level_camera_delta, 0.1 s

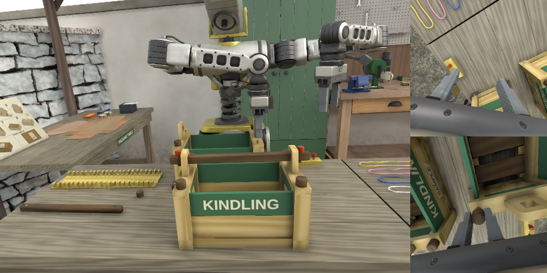R 150 245 794, 0 100 0, 10 0 100, 22. L 370 176 803, 0 100 0, -73 0 -68, 67. Base. Camera 433, -2 30 95, 100 7 0

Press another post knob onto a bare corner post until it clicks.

R500501500500500500478 L500500500 B500500500
